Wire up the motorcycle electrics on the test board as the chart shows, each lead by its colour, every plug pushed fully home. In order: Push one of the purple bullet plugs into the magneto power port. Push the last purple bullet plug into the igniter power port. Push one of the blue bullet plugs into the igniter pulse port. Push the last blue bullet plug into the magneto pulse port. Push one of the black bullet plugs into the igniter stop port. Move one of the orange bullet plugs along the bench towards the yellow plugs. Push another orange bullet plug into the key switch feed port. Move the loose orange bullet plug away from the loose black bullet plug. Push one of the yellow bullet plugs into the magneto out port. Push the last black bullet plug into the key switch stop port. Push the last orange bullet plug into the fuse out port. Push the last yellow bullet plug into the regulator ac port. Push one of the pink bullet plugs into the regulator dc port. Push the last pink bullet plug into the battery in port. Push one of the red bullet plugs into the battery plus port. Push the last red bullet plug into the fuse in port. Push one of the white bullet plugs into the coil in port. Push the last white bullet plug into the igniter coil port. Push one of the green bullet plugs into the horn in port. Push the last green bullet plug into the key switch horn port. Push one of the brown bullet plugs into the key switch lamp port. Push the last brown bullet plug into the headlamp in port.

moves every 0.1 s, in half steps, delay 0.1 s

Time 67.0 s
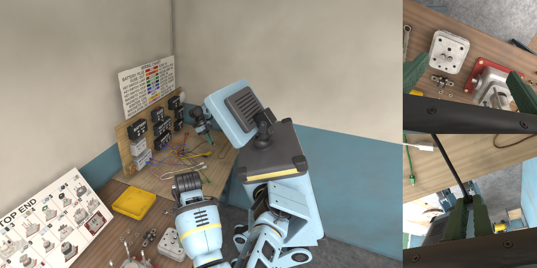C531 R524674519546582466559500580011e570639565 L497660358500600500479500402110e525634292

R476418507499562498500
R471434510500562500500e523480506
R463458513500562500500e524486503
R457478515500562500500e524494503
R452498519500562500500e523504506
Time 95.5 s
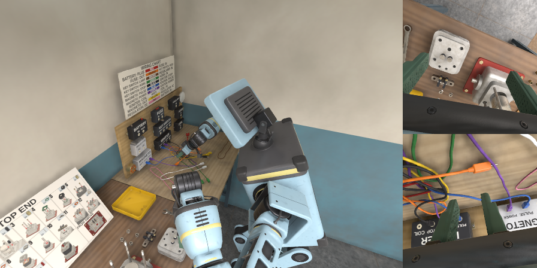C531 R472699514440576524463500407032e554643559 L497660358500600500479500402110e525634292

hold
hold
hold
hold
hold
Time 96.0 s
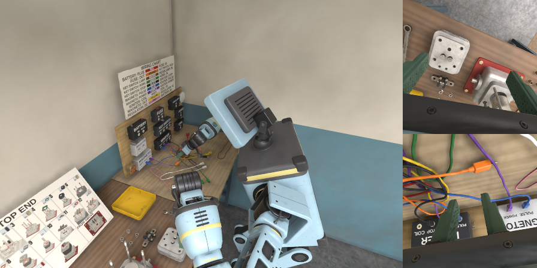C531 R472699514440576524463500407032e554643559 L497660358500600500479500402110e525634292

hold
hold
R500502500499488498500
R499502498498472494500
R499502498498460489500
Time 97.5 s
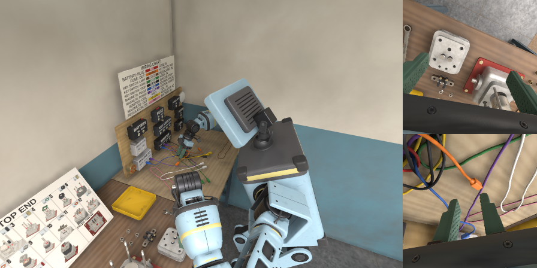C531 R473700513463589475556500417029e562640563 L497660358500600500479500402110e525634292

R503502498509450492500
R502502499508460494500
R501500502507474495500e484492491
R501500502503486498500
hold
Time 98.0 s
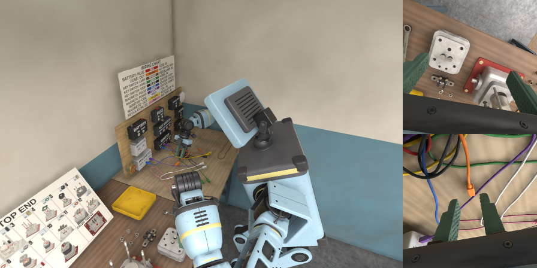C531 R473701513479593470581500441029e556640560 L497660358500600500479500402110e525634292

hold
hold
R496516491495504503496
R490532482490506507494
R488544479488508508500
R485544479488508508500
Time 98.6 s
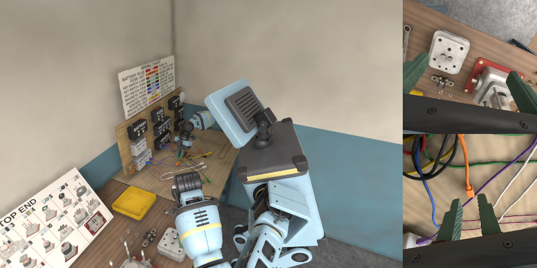C531 R472704511476591467580500440023e556642560 L497660358500600500479500402110e525634292

R490538482492506506500
R494528492
R498516497499500503500
hold
hold
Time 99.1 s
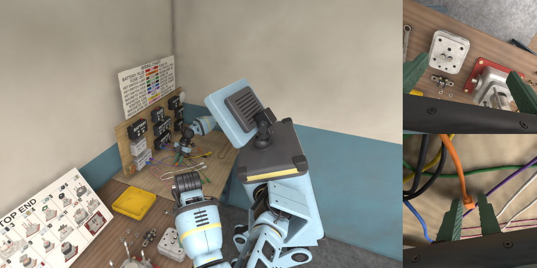C531 R470713508470588463578500437023e555647559 L497660358500600500479500402110e525634292

R501498502500500500477
hold
R500500500
hold
hold
hold
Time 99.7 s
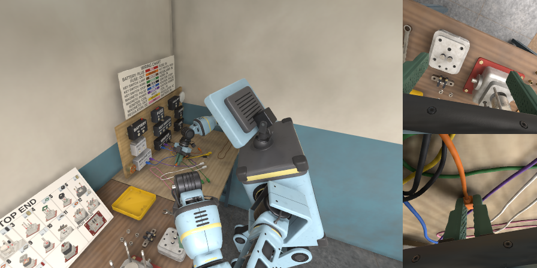C531 R470713508470588463578500437011e555647559 L497660358500600500479500402110e525634292

R500476500
R500450500500502500500e505474504
R498426501500506500500e505464504
R498414504500510500500e511462505
R496402508498518501500
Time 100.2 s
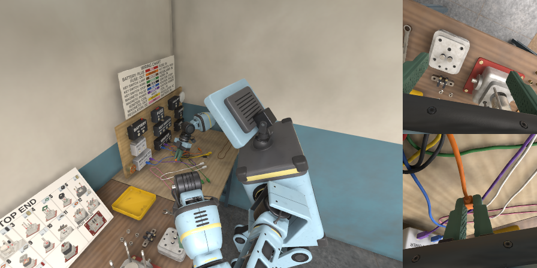C531 R470701508469588464576500435011e556642560 L497660358500600500479500402110e525634292

R494394509498522501500
R496396508497524499500
R492392510498526501500e507456500
R490392514499530503500e507452495
R485400520498536504500e505454494
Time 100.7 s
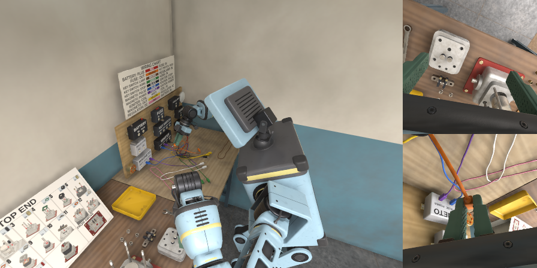C531 R468672511460587471559500419011e559632561 L497660358500600500479500402110e525634292

R477422530496548505500e504468495
R471450542496556508500e506480498
R466486550498558511500e504488499
R464516557499560513500
R460538559499560513500
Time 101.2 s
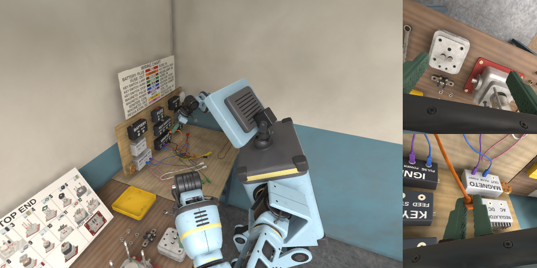C531 R461658521445583492515500401011e560624560 L497660358500600500479500402110e525634292

R460554562500558514500
R462564561500552514500
R468570556502544513500
R477558540502530511500
R485540525502518506500
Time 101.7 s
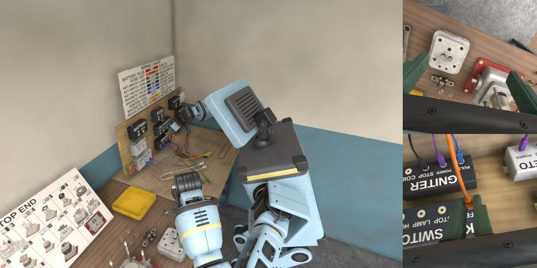C531 R452674537438575521468500405011e557629559 L497660358500600500479500402110e525634292

R494518512
R498506504e496494498
R500502500500502500500
hold
hold
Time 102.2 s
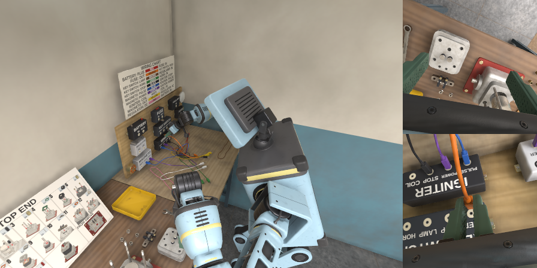C531 R450678539437574525463500407011e555630558 L497660358500600500479500402110e525634292

R496494508501500502500
R489488515
R486492515501500502500
R485500510
R484506509
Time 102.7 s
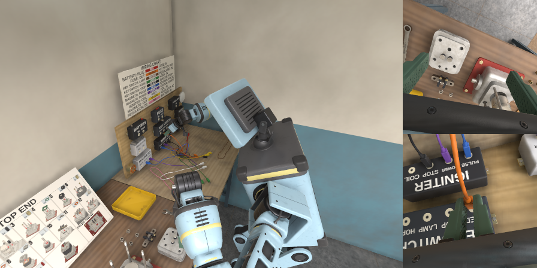C531 R448676542437573526463500407011e554630558 L497660358500600500479500402110e525634292

R483504507
R485502506
R486500505
hold
hold
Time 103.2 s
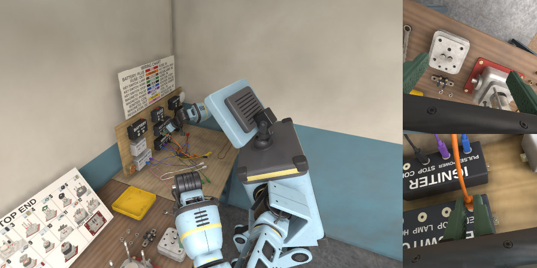C531 R444677543437573526462500407011e552631556 L497660358500600500479500402110e525634292

R497500502
hold
hold
R492500503501500502500
R485500506
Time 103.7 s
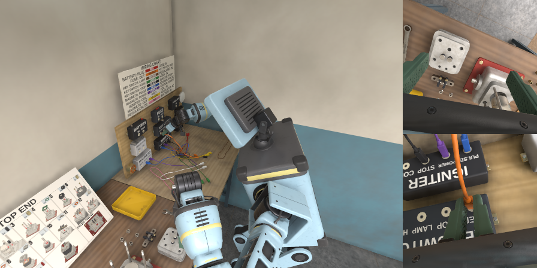C531 R444677544437573526463500407011e551631556 L497660358500600500479500402110e525634292

R480500509
R477502509501500504500
R481502508
hold
hold
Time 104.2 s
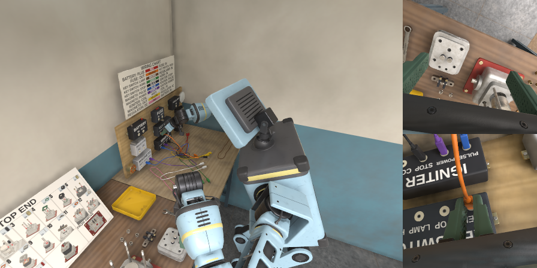C531 R442677544436573525463500407011e550632555 L497660357500600500479500402110e525634292

R489500505501500502500
R495500503
R500500500500500500500
R506500498
hold
R505500497499500498515
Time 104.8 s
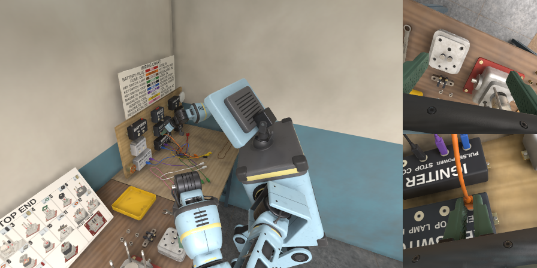C531 R442677544436573526463500407011e551632556 L496660358500600500479500402110e525634292

hold
hold
hold
R500498500
R506488498498500494500
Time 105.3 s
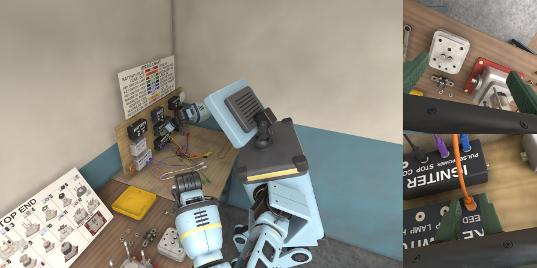C531 R443677544437573525463500407026e551631556 L497660358500600500479500402110e525634292

R512476496495500486500
R515472494493500483500e494474492 Le502500499
R514476493492500481500
R513482494492500481500
R511486495492500481503
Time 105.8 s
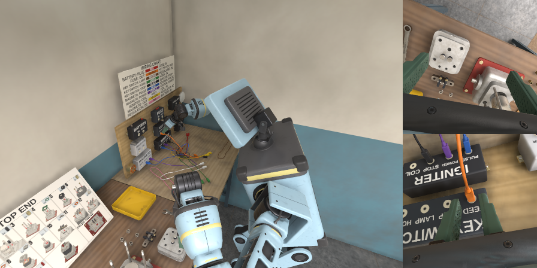C531 R446671543446581522463500407026e550627554 L497660358500600500479500402110e525634292

R509490496493500483500
R508492497495500486500
hold
hold
R500500500
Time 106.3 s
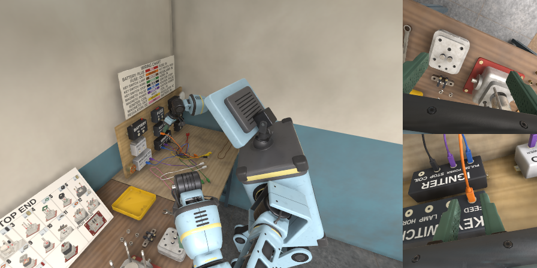C531 R448669542457589517463500407029e547625552 L497660358500600500479500402110e525634292

hold
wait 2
R519510496500504500500
R542524490500508500500
R564538487499514498500
R579548484499518498500e548506530
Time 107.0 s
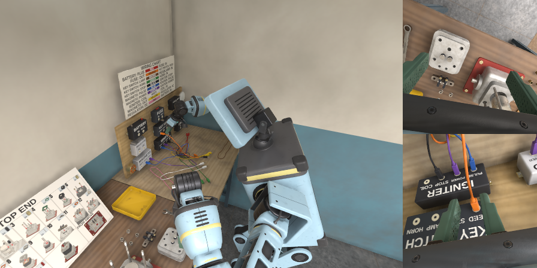C531 R454672540458589519459500409029e550626554 L497660358500600500479500402110e525634292

R586552484500520500500
R587552481500520500500
R588554480501520497500
R591554481501520497500
R590552482499520498500
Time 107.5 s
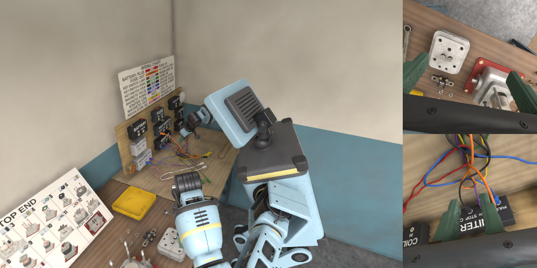C531 R478686535462589527443500418029e562630562 L497660358500600500479500402110e525634292

R588552480499520498500e532518514
R584550481499518498500e531512513
R576544484499516498500
R558534489500514500500
R539524493500510500500
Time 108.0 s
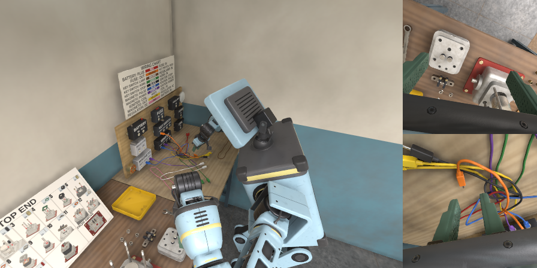C531 R500699530468589532430500429029e572635566 L497660358500600500479500402110e525634292

R518512495
hold
hold
R491516508502502499493
R483530517504504502488
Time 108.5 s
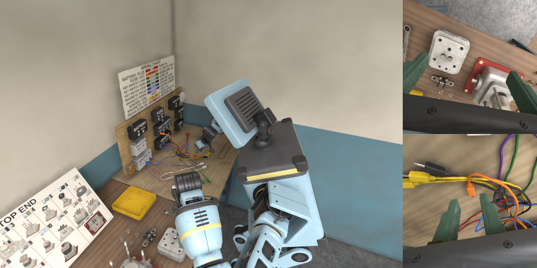C531 R504702529468589533427500431029e573637566 L497660358500600500479500402110e525634292

R479540519
R481542518502502503500
R487536514502502503500
R493526507
R497512502
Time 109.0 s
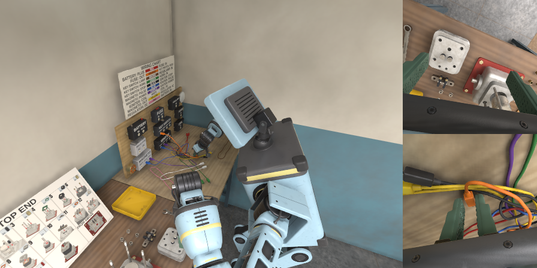C531 R499712534467587536426500433017e570641566 L497660358500600500479500402110e525634292

hold
hold
R500500500500500500483
hold
hold
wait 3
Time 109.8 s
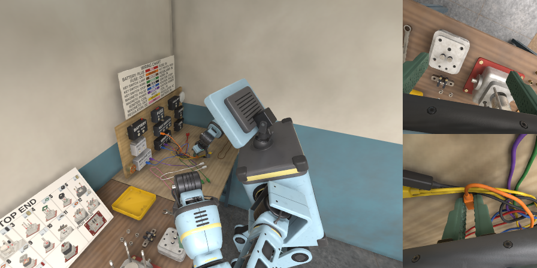C531 R499713534467587536426500433011e570641566 L497660358500600500479500402110e525634292

hold
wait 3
R500478500
R501458502500502500500e504478499
R504454509500510500500
R508464519503520501500
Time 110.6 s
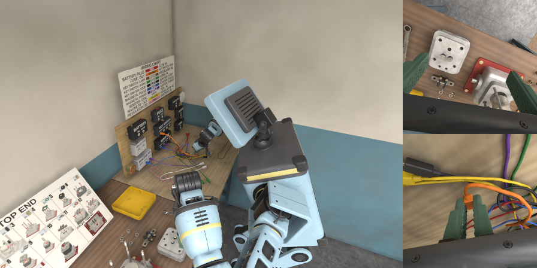C531 R499707534468587537425500434011e571639566 L497660358500600500479500402110e525634292

R508482526503526501500
R509498528503528501500
R510506529501530502500
R512506528501530502500
R512504528503530501500
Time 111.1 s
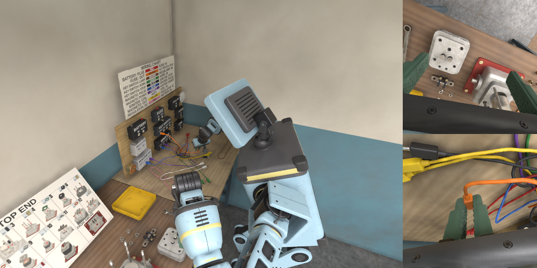C531 R502704542477586545410500455011e571638566 L497660358500600500479500402110e525634292

R510504529503530501500
R509504528503528501500
R512504528503530501500
R514504527503530501500e493494497
R512506528504530499500e494494499
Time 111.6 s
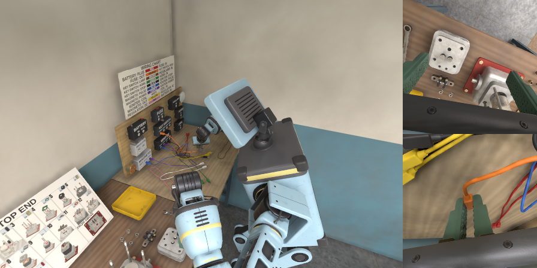C531 R505705549491585552402500482011e571639566 L497660358500600500479500402110e525634292

R511504526503528501500
R511504526503530501500
R513506525503530501500
R513504525502528499500
R513504525502528499500
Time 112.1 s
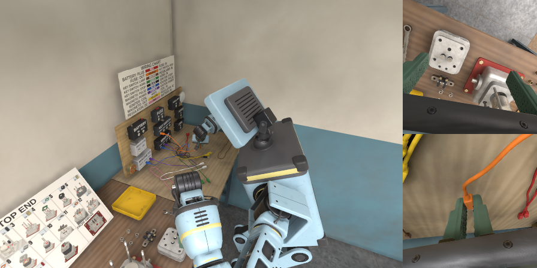C531 R509707557505584554401500510011e570639565 L497660358500600500479500402110e525634292

R511506526504530499500
R511512524504528499500
R509520520502522499500
R506526513500514500500
R502528503500506500521
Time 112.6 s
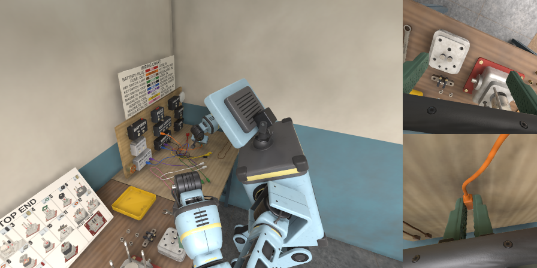C531 R512710563519582553406500534011e568641565 L497660358500600500479500402110e525634292

R500518500
hold
hold
R498500501
R497484499498500501500
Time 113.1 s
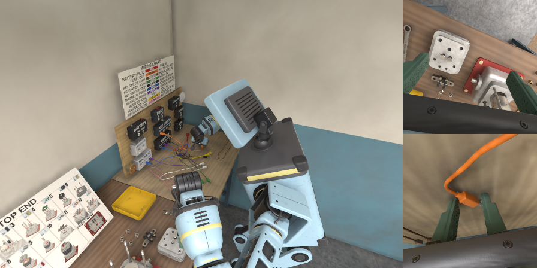C531 R512713563520582553406500535032e567643565 L497660358500600500479500402110e525634292

R497466495496500501500e509482503
R495456482488500504500e512478504
R491454472485500506500e512482504
R492464474485500506500e512488504
R492474481488500504500
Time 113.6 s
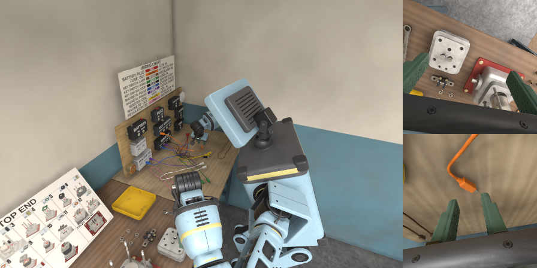C531 R510704559517587545406500535032e570639565 L497660358500600500479500402110e525634292

R496486491494500502500
hold
R500500500
hold
R500498500
R500480500
R500460500
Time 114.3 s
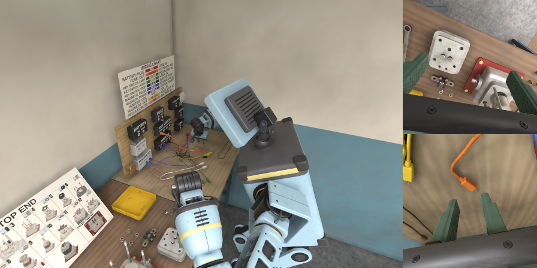C531 R510701557516589542406500535032e570638566 L497660358500600500479500402110e526633292

R500456500
R500462500
R500478500
hold
hold
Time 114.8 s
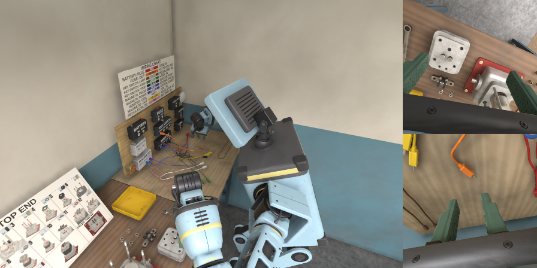C531 R510692557516589542406500535032e571635566 L497660358500600500479500402110e526633292

hold
B499505498
B498512494
B496520490
B495527488
R500498497 B494530487
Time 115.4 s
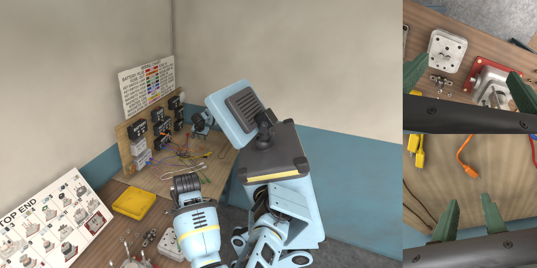C531 R512692554517590541407500537032e574635561 L495660355500600500477500403110e523633288

B494530487
B494526488
B496520490
B498513493
hold
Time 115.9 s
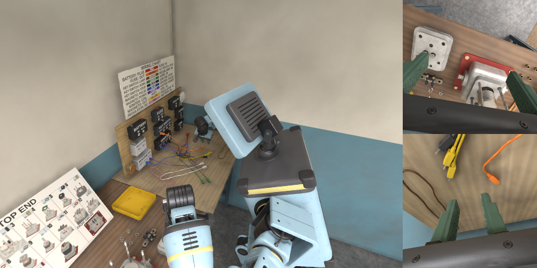C531 R518691542519589541409500541032e580635547 L492660344500600500473500404110e517633277

hold
hold
hold
hold
hold
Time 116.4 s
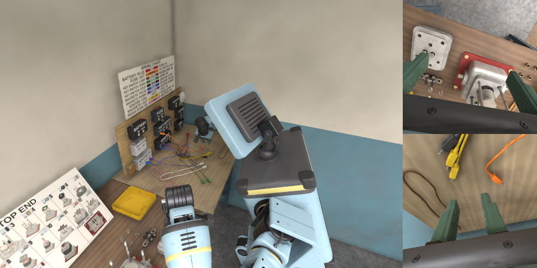C531 R518692542519589541409500542032e580635546 L492660344500600500472500404110e516633276

hold
hold
R503512498500512500500
R507524492500526500496
R508534484502538499500
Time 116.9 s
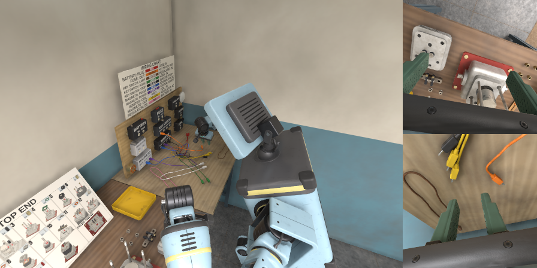C531 R518693541520589540411500545032e580636546 L492660344500600500472500404110e516633276

R507538479502544499500
R505534481500538500500
R503522488500528500500
R502510493500514500500
R502504499
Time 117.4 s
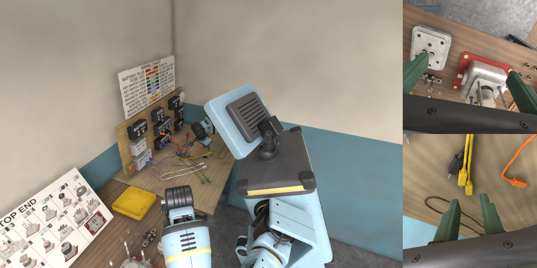C531 R520701537533589531431500572028e574639545 L492660344500600500472500404110e516633276

hold
hold
R504508505503506498497
R509516511505514493493
R513522513508518491500
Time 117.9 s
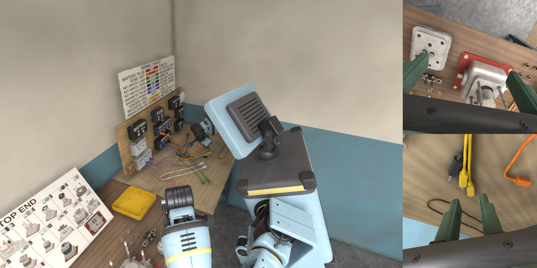C531 R521703537535588531434500575021e574640545 L492660343500600500472500404110e516633276

R513524513508518491496
R514526514507518489500e482506494
R514528514507518489500
R510530510505512493500
R507528505
